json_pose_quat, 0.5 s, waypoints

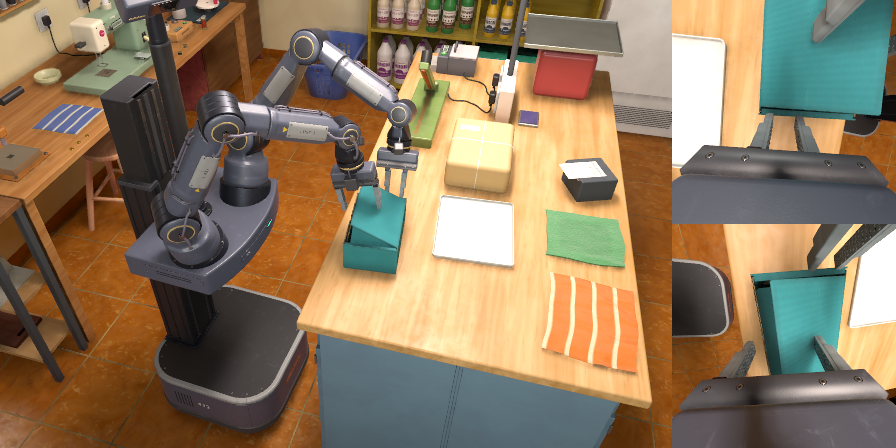R 479 36 972, 21 3 -98, 97 14 21, 85. L 539 152 944, 5 -35 -94, -99 -13 0, 30. Base. Camera 840 -1112 1938, -27 71 -65, 94 34 -2
{"right": {"position": [0.479, 0.036, 0.972], "rotation": [0.072, 0.650, 0.753, 0.080], "gripper": 0.085}, "left": {"position": [0.539, 0.152, 0.944], "rotation": [0.116, 0.740, -0.649, 0.134], "gripper": 0.030}, "base": [0.000, 0.000, 0.000]}

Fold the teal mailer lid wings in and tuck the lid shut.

{"right": {"position": [0.464, 0.034, 0.944], "rotation": [0.035, 0.652, 0.757, 0.038]}, "left": {"position": [0.537, 0.151, 0.941], "rotation": [0.118, 0.740, -0.649, 0.130]}}
